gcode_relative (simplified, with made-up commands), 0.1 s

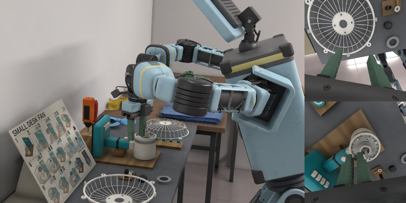R 483 -83 207, 0 -1 -100, -93 38 0, 8. L 433 292 232, 0 0 -100, -43 -90 0, 48. Base. Camera 125 1689 734, 18 -95 -26, -98 -19 5

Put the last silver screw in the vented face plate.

T1 G91 G1 X2.3 Y13.0 Z-11.3 A0.2 B-0.2 C-5.9 S0.0
